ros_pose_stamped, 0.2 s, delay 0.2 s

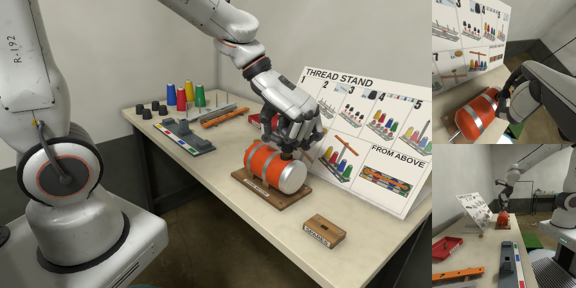R 438 -278 131, 2 1 -100, 7 -100 -1, 10, tips 26 44 154, 26 87 157, 9 64 89, -14 60 80, -31 59 73. Base. Camera -113 -430 431, 75 48 -46, 54 -84 -1
pose: {position: {x: 0.4375, y: -0.2776, z: 0.1314}, orientation: {x: -0.999, y: -0.033, z: -0.008, w: 0.003}}
gripper: {position: 0.0103}
thumb: {thumb_x: 0.0256, thumb_y: 0.0441, thumb_z: 0.1541}
index: {index_x: 0.0257, index_y: 0.0871, index_z: 0.1565}
middle: {middle_x: 0.0094, middle_y: 0.0643, middle_z: 0.0886}
ring: {ring_x: -0.0140, ring_y: 0.0599, ring_z: 0.0795}
little: {little_x: -0.0311, little_y: 0.0595, little_z: 0.0726}
base: {forward: 0.0000, left: 0.0000, turn_left: 0.000}

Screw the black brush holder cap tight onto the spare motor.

pose: {position: {x: 0.4361, y: -0.2760, z: 0.1310}, orientation: {x: -0.926, y: 0.377, z: -0.004, w: 0.000}}
gripper: {position: 0.0000}
thumb: {thumb_x: 0.0251, thumb_y: 0.0505, thumb_z: 0.1516}
index: {index_x: 0.0262, index_y: 0.0785, index_z: 0.1528}
middle: {middle_x: 0.0094, middle_y: 0.0644, middle_z: 0.0885}
ring: {ring_x: -0.0144, ring_y: 0.0595, ring_z: 0.0799}
little: {little_x: -0.0306, little_y: 0.0594, little_z: 0.0726}
base: {forward: -0.0001, left: 0.0000, turn_left: 0.000}
